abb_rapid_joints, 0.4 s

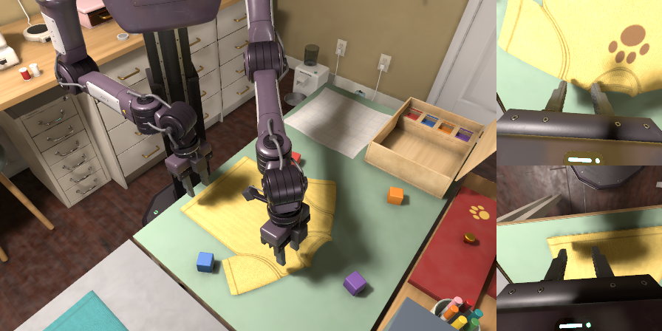R joints -9 8 -32 106 -18 -85 21, 357 -31 53, 13 7 -99, -49 87 0, 40. L joints 31 -5 -17 54 8 -79 39, 615 113 53, 13 7 -99, -48 87 0, 40. Torso joints 855. Base. Camera 978 -103 759, -66 23 -72, 33 94 -1
T_ROB_R: MoveAbsJ [-9.3,8.2,-31.6,105.9,-17.9,-84.9,21.5], vmax, fine, tool0;
T_ROB_R: g_MoveTo 39.9;
T_ROB_L: MoveAbsJ [30.9,-5.1,-17.3,54.4,7.8,-79.1,38.9], vmax, fine, tool0;
T_ROB_L: g_MoveTo 39.8;
Set_torso [854.8];
Set_base [0.0,0.0,0.0];

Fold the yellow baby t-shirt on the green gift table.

T_ROB_R: MoveAbsJ [-6.9,6.4,-31.2,99.6,-18.4,-84.6,20.1], vmax, fine, tool0;
T_ROB_L: MoveAbsJ [34.7,-6.7,-13.1,44.4,6.2,-75.4,38.5], vmax, fine, tool0;
Set_base [0.1,-0.3,0.0];
